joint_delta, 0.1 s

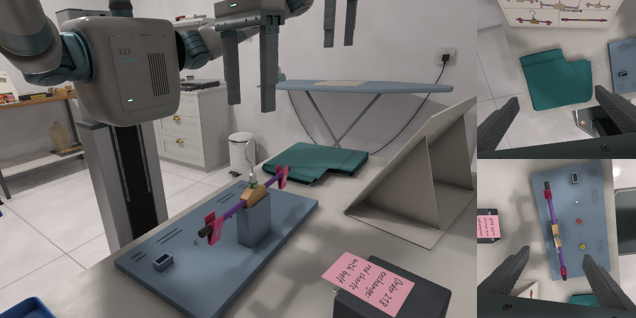R joints 118 25 -104 96 -65 86 -9, 595 -92 307, 0 0 -100, -97 25 0, 90. L joints 125 54 -101 96 -67 106 -137, 560 369 396, 0 0 -100, 0 -100 0, 128. Torso joints 633. Camera 918 -494 396, -62 70 -36, 76 65 -5

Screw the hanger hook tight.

R504499503496504507498500
